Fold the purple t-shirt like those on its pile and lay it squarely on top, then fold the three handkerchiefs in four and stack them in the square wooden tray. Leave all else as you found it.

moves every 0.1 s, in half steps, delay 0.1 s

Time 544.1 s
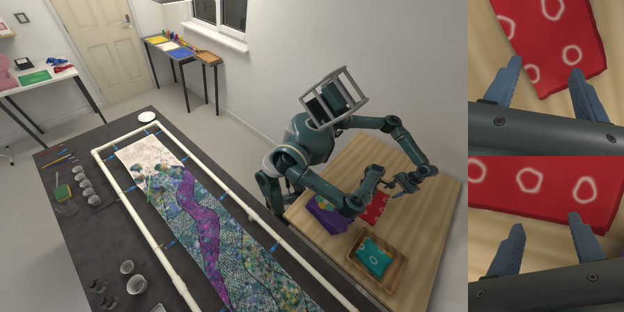C549 R699740387524596489461499408052e631682343 L730735386476597500491498600054e728669459

R517510504501522497500 L489514477501536502500
R517510504501524497500 L489516477501536502500
R515512505500524500503 L489516478501536502500
R515512505500522500500 L490518480501536502500
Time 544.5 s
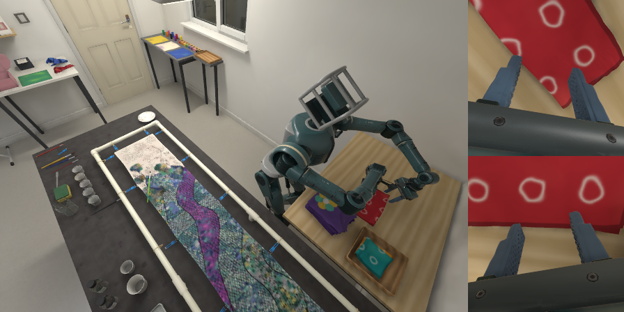C549 R703742387523596486446500416055e634683347 L728738381475597506518499598054e726672450

R511510502499522498500 L488518481500536500500
R510510503499522498500 L488518481498536501500
R508510503500522500500 L489518483499536503503e488508468
R508512503500514500500 L492518486501536502500e486504465
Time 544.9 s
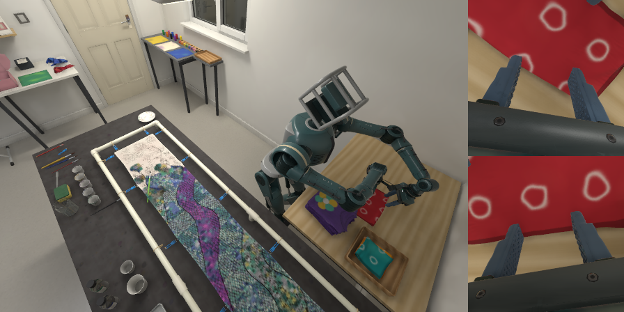C549 R705745388520596482433500426055e636685351 L725742377477596512543499590054e724675442

R507514502 L492518486501536502500
R505514502 L492518490501536502500
R505514502 L493518492498534501500
R504516500 L496520495500520500500
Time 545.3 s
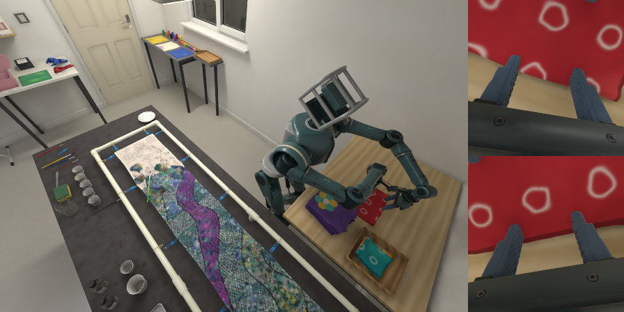C549 R706748389519596481430500429055e637686353 L724746375479596519566500575057e721677437

R504516500 L496522495500506500500
R503518501 L497526497
R503516501 L497526499500500500500
R503510501 L499516498
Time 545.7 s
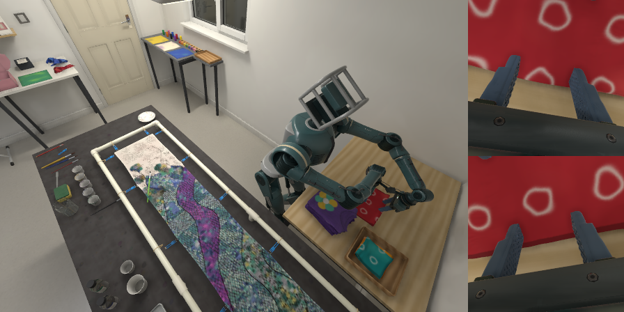C549 R707751389519596481430500429055e637688354 L723751374480596520570500571057e720680435

hold
hold
hold
R500512500 L500510500
R500524500 L500520500
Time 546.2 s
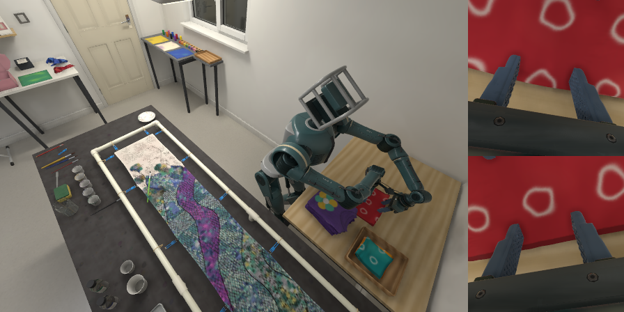C549 R707752389520596481430500429055e637689354 L723752374480596520570500571057e720680435

R500524500 L500522500
R500516500 L499514498
L497506499500500500497
hold
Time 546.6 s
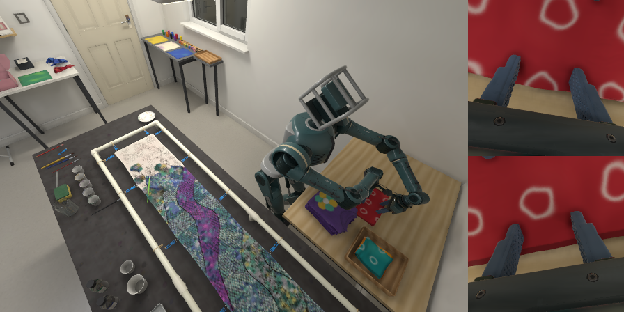C549 R707756389520596480430500429055e637690355 L723755374480596519570500571056e719682434

R500506500500500500490 L501504502500500500490
R500504500500500500490
hold
hold
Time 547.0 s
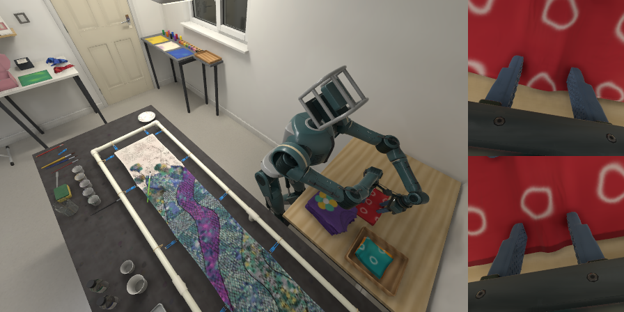C549 R707756389520596480430500429045e637690355 L723755374480596519570500571047e719682434

R500504500500500500492 L500504500500500500490
L500504500500500500490
L501504502
hold
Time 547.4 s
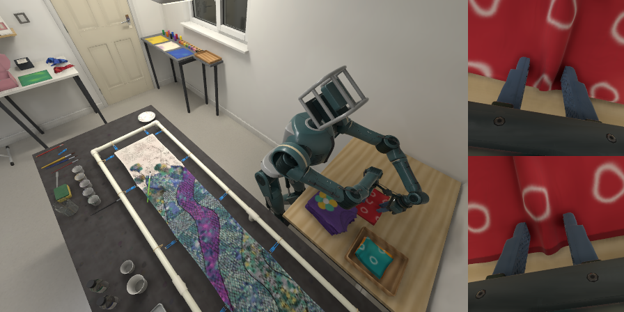C549 R707756389520596480430500429037e637690355 L723755373480596519570500571037e719682434

hold
R500506500503500501490 L501504502502500499492
R500506500503500501490
R499504498500500500500
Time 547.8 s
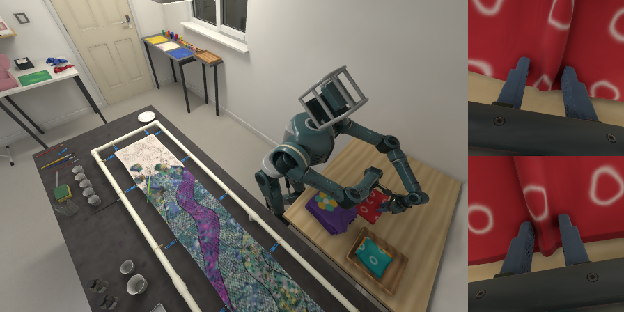C549 R707756389520596481430500429028e637690355 L723755373481596519570500571037e719682434

R500504500500500500503
hold
hold
hold
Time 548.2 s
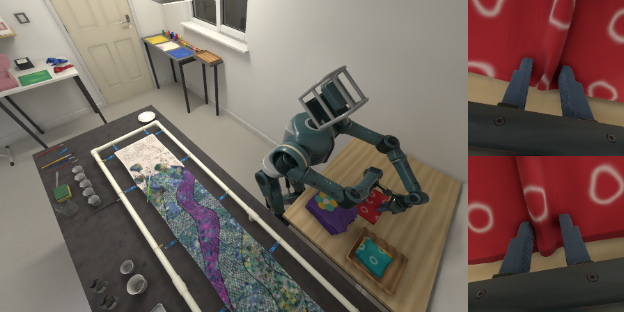C549 R707756389520596481430500429031e637690355 L723755374481596519570500571029e719682434

hold
R499504498500500500490 L501504502500500500490
R499504498500500500490 L501504502500500500490
hold
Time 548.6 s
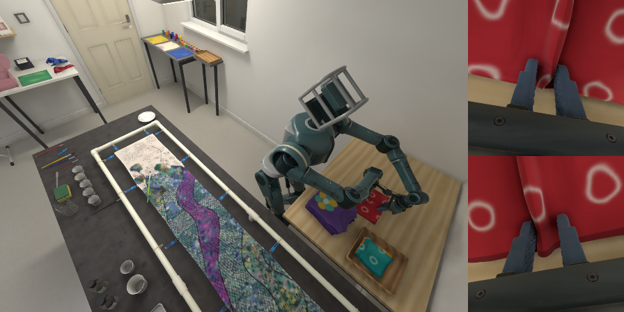C549 R707756389520596481430500429022e637690355 L723755374481596519570500571019e719682434

L500504500500500500503
R500506500500500500490 L500504500500500500493
R500506500500500500490 L500504500500500500490
R500504500501500502490
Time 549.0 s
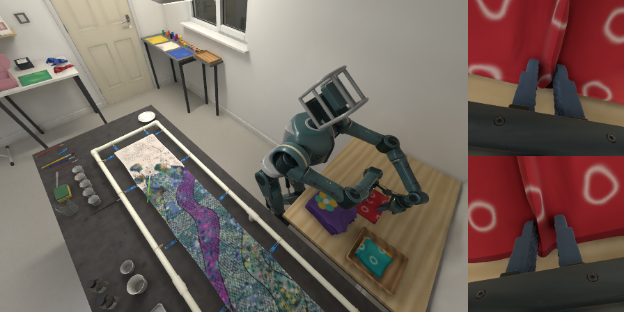C549 R707756389520596480430500429012e637690355 L723755373481596519570500571012e719682434

hold
R500504500500500500497 L501504502503500501495
R500504500 L501502502
R500502500500500500495
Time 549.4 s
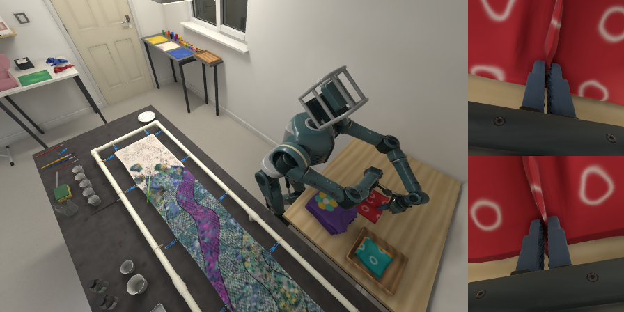C549 R707756389520596480430500429007e637690355 L723755374480596520570500571005e719682434

L500500500500500500495
R500500500
hold
hold
hold
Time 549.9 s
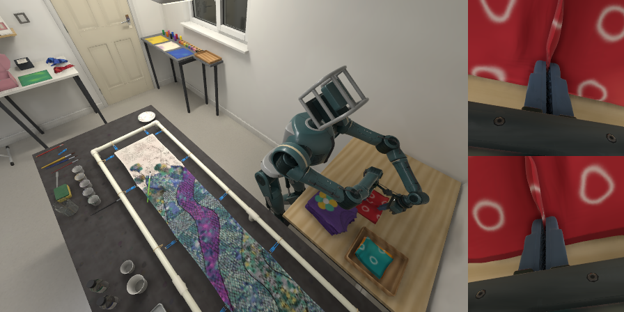C549 R707756389520596480430500428003e637690355 L723755374480596520570500571003e719682434

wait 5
L503502501
hold
hold
hold
R500490500 L500490500
R500476500 L500478500e503480507
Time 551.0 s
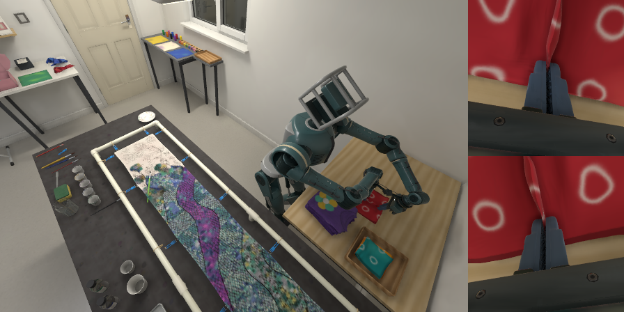C549 R707756389520596480430500428003e637690355 L723755374480596520570500571003e719682434

R500468500 L500470500
R499468498 L500468500
R499466498 L498468501
R500464500 L499466498
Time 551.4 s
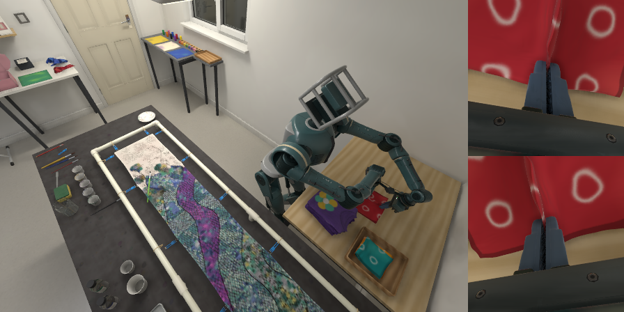C549 R707749389520596481430500428003e637686354 L723749374480596520570500571003e720678435

R500464500 L500464500
R499462498 L500464500500498500500
R499460498500498500500 L500460500497496499500
R499456498500496500500 L500456500497496499500
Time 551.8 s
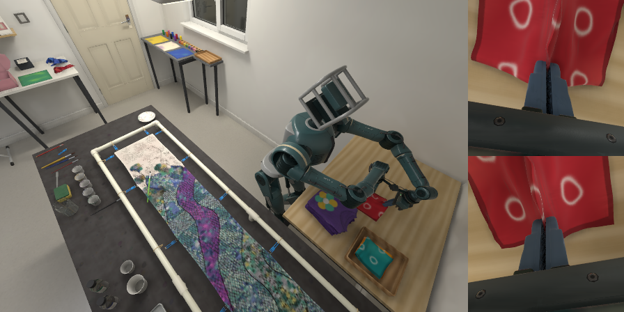C549 R707741389520596481430500428003e637682353 L723741374480596519570500572003e721674437

R499452498497494499500 L500452500499494498500e502468506
R497450497497494499500 L499450498499494498500
R494448496499494498500 L499448498499494498500
R493450494499494498500 L499452498497494499500
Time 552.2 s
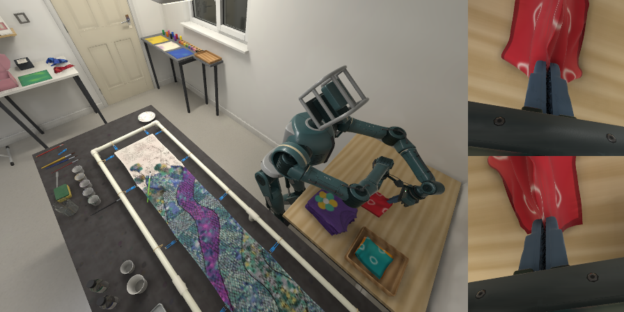C549 R707731388521596481433500426003e637676351 L723731374481597517567500574003e722668439

R494456491497492499500 L499456498497492499500
R494460491497490499500 L499460498497492499500
R493466488495484498500 L498466494497484499500
R491470482495476498500 L499470492495474498500
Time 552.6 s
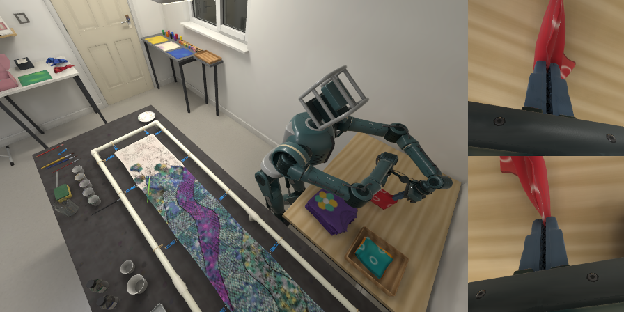C549 R706721386524595480438499421003e635671348 L722721373481597514562501578003e722664440

R490472474493470498500 L500472489492468497500
R491474465492468497500 L500474485492468497500e502482510
R488476459492468497500 L501476480493468498500e499482503
R489478455493468498500 L500478478493468498500
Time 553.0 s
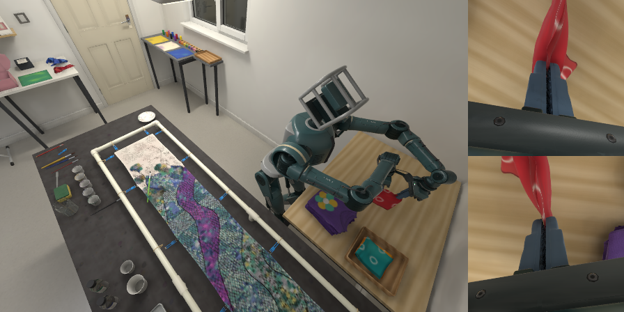C549 R704716380530593481457496410003e629668340 L722715371481598505543504590003e722661443

R487482451493468498500 L500484478492468497500
R487486451492468497500 L499488477492470497500
R486490448490472497500 L497490471490472497500
R485492446489474498500 L496492467488474496500
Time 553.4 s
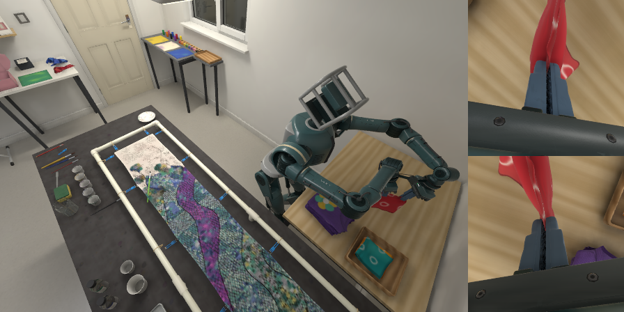C549 R701712370537592484479491403003e620667332 L722712366482598496521508597003e722660443

R486492441486474497500 L494494464485474495500
R486492437486474497500 L492494458484474493500
R484494431486476497500 L490494452486474492500e491486488
R483496429486476497500 L488496449487474494500
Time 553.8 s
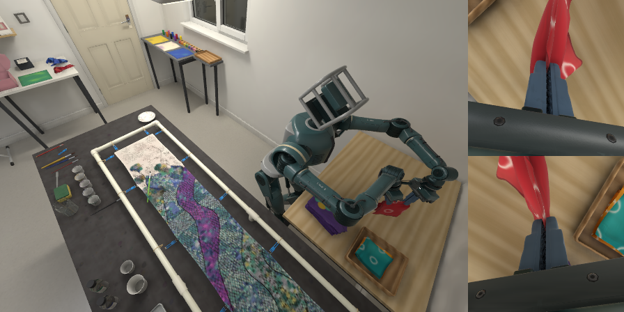C549 R699711359541589483496484401003e613667327 L720711359486598484505517598003e722659443

R484496427486476497500 L487498445485474495500
R483498425486476497500 L487498445485474495500
R486498426484476498500 L488498447485474495500
R487498428484476498500e452496482 L490500446487476494500
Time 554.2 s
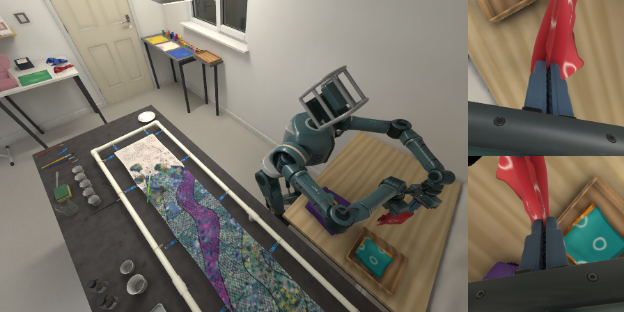C549 R696710342548586483515472405003e600668320 L716709346494595471485528595003e719657437

R489500427484480498500 L492502447485478495500e483492472
R491500428484484498500 L492502447485480495500e483494474
R492502430485484500500 L493500449485482495500e483498474
R491502428485484500500 L492504447484484498500
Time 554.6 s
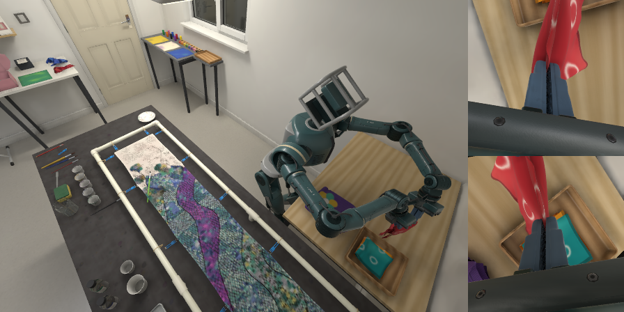C549 R694709327553583481529461412003e592668317 L714709334502592460471538588003e715657431

R491502428485486500500 L494502446484484498500
R493502428484486498500 L494502446486484497500
R496502429484486498500 L496504446485482495500
R495502427483486500500 L495506444485482495500
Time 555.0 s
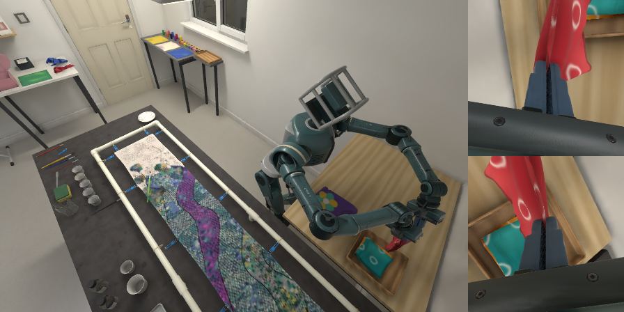C549 R693710312557580479538452421003e587670315 L711709323507587451462548579003e711658424

R497504426483486500500 L497506443486484497500
R496504424484486498500 L497504443484484498500
R496506424484486498500 L496506441483482496500e462506463
R497504432485486500500 L496506446485484495500
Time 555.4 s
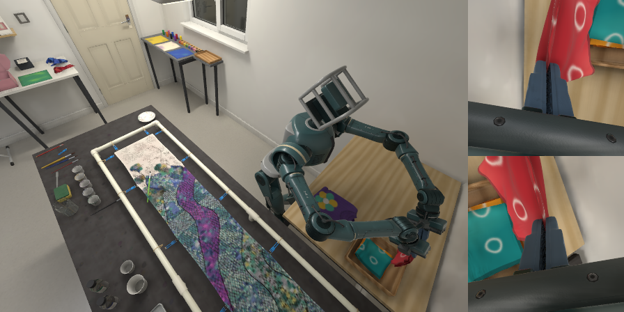C549 R693710298561576477546443432003e584672315 L710710310515580442454557568003e704661416

R499504453489492500500 L499504466492490497500
hold
hold
hold
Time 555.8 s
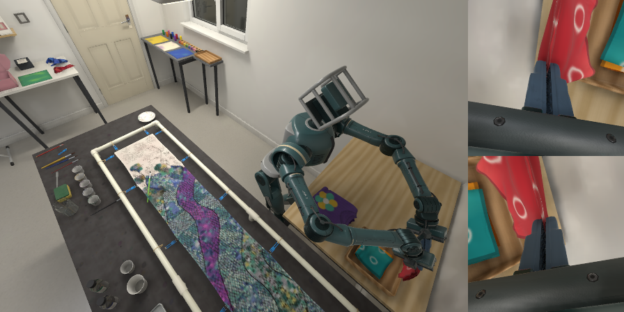C549 R693711290562574476550438439003e584673315 L709711304519577439451561562003e700662413

hold
hold
hold
hold
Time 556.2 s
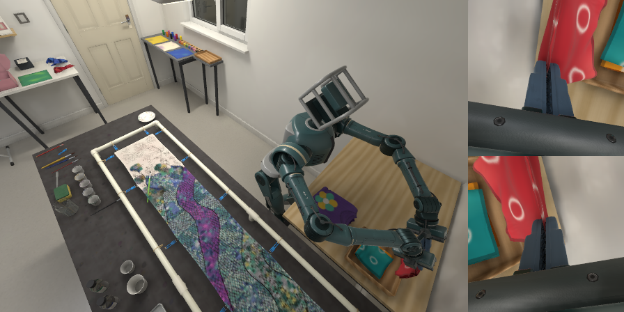C549 R693711290562574476550438439003e584673315 L709711304519577439451561562003e700662413

hold
hold
hold
hold
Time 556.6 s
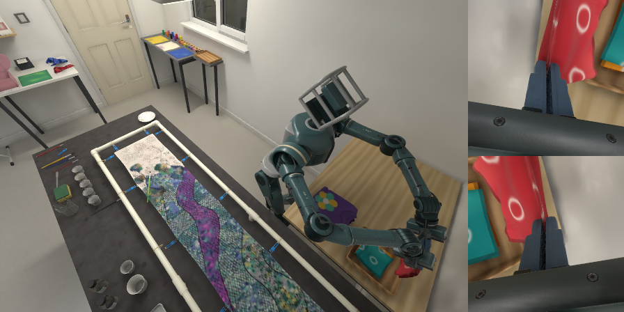C549 R693711291562574476550438439003e584673315 L709711304519577439451561562003e700662413

hold
hold
hold
hold
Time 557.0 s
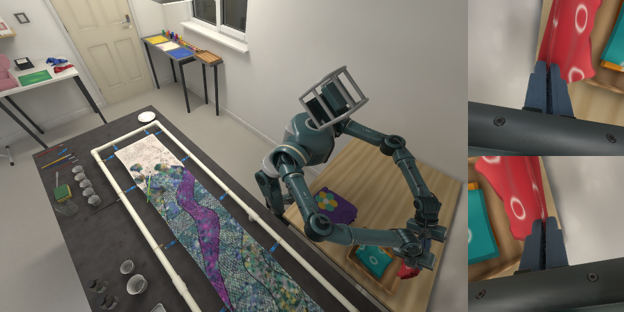C549 R693711291562574476550438439003e584673315 L709711304519577439451561562003e700662413

hold
hold
hold
hold
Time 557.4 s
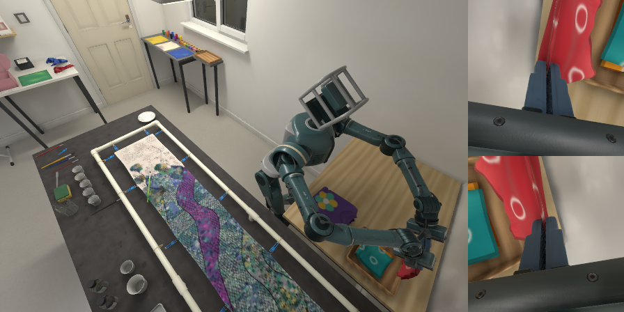C549 R693711291562574476550438439003e584673315 L709711304519577439451561562003e700662413

hold
hold
hold
hold
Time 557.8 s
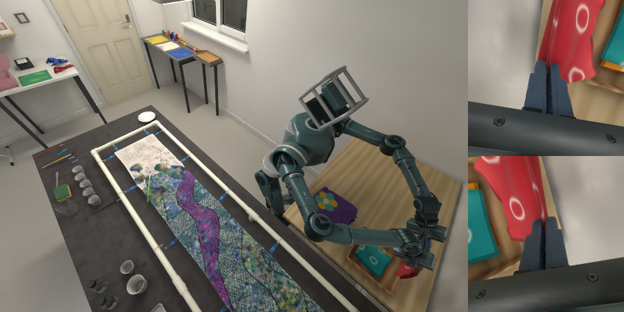C549 R693711291562574476550438439003e584673315 L709711304519577439451561562003e700662413

hold
R511504474494502496500 L517504478494498491500
R524506452487502490500 L530506456488498485500
R526514445483502485500 L532514451485500484500
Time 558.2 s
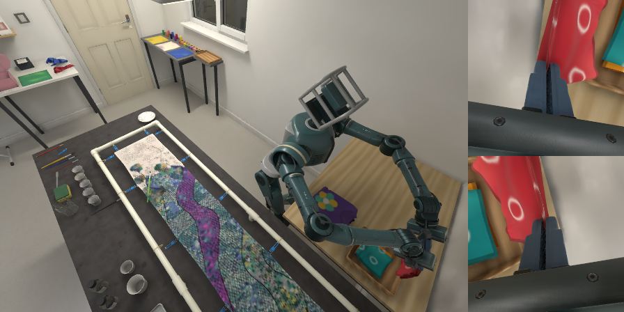C549 R694711289563573474549437440003e585673315 L710711302521575438451563560003e699663412

R522516453483502485500 L528516457485500484500
R517518461483502485500 L523518465485498482500
R511520468486502486500 L518522474485498482500
R508530476490502491500 L512530482491500488500
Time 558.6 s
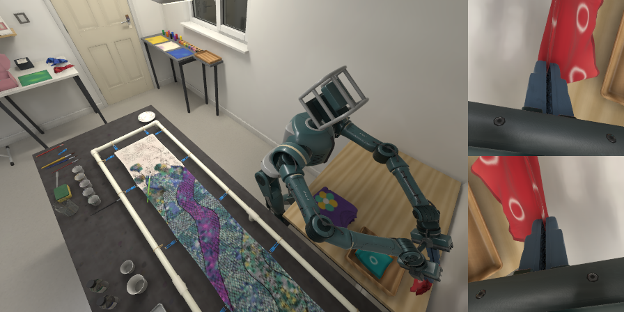C549 R700714279572561466540424449003e587679316 L715714292530564429460576551003e692671405

R503538481 L510538487
R501542487 L508542493
R498542490 L505542496
R491532499504502505500 L498532505505498502500
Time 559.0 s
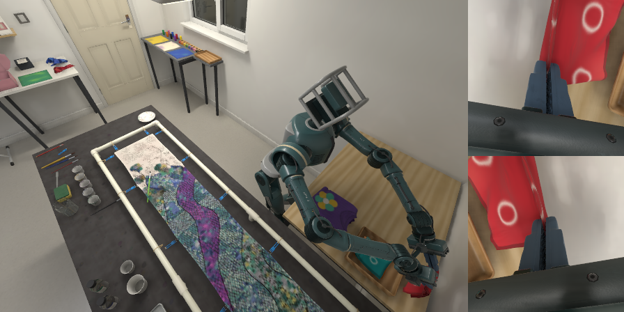C549 R701721276573558464538421451003e588683316 L716721289531561427462578549003e687678403

R484522508509502507500 L490522513509500507500
R475514518510502509500 L481514523512500508500
R468514523511502511500 L475512529512500508500e534474515
R466514528513500512500 L472514532513500510500e533470517
